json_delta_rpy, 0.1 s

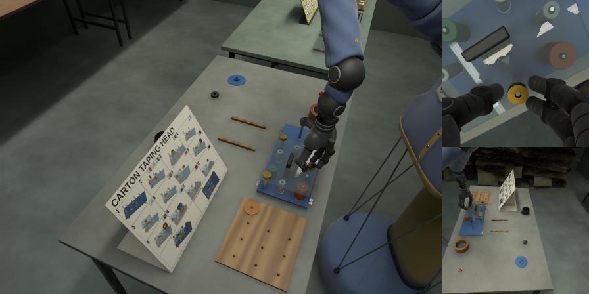R 505 52 100, 0 -1 -100, -80 -60 1, 29, tips 0 -27 177, 15 26 178, -15 25 178. Base. Camera 760 756 903, 5 -69 -73, -100 -8 0

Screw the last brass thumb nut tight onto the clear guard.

{"arm": {"position": {"x": -0.2, "y": 0.0, "z": -0.6}, "rotation": {"roll": -0.1, "pitch": 0.0, "yaw": 10.8}}}
